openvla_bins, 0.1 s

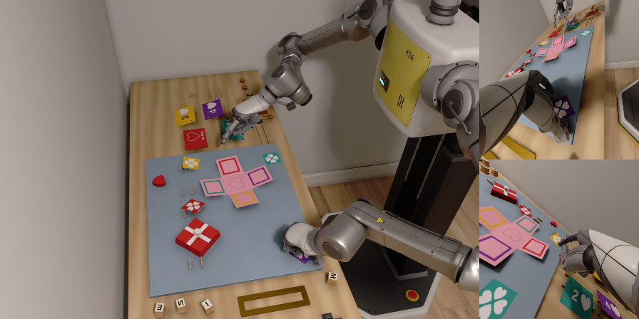R 8 -73 1368, -17 76 62, -93 8 -36, 0, tips 27 85 102, 31 119 131, 6 44 70, -11 41 63. L 168 241 1105, 11 64 76, 75 45 -49, 32, tips 14 -17 124, 16 -84 125, 7 -47 80, -11 -43 71. Base. Camera 942, 0 -73 -68

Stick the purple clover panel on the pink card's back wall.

128 128 128 128 128 128 0 128 128 128 128 128 128 128 128 128 128 128 128 128 131 131 128 128 128 79 128 128 128 128 128 128 128 128 128 128 128 128 128 128 128
